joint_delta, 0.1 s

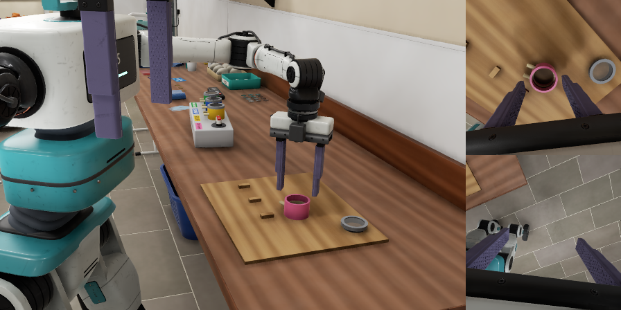R joints -10 127 38 95 -49 107 -152, 357 -362 392, 0 0 -100, 0 -100 0, 128. L joints 85 37 -88 94 86 -90 -43, 491 173 78, 0 0 -100, 99 -16 0, 70. Torso joints 361. Base. Camera 575 -839 531, -21 91 -35, 97 23 1

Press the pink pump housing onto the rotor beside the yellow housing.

L480498493494483518497500 B500500500
